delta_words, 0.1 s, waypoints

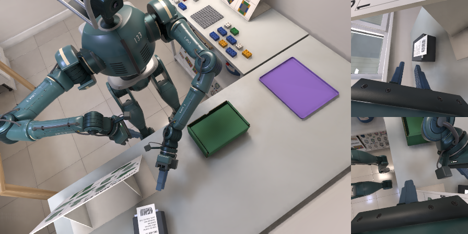R -275 769 304, 42 90 10, 52 -14 -84, 0. L -176 811 103, -26 27 -93, 8 96 26, 28. Base. Camera 1765, -13 89 44, 99 14 0

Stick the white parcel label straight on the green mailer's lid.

R right 1 tipleft 1 L left 39 down 65 near 18 tipnear 4 tipleft 5 B500500500
